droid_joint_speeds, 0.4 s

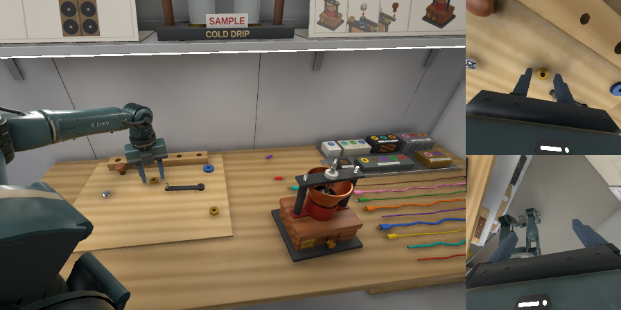R joints -3 117 35 124 -50 98 -134, 290 -299 1080, 0 0 -100, 0 -100 0, 110. L joints 89 82 -105 81 -88 75 54, 397 562 794, -1 0 -100, 83 -56 -1, 44. Torso joints 313. Base. Head 35 35. Camera 102 50 1258, 67 46 -58, 57 -82 0

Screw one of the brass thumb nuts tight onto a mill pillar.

[0.00, 0.00, 0.00, 0.00, 0.00, 0.00, 0.00, 0.00, -0.04, -0.01, -0.02, 0.00, 0.00, -0.06, 0.01, 0.60, 0.000, 0.000, 0.000, 0.000, 0.00, 0.00]
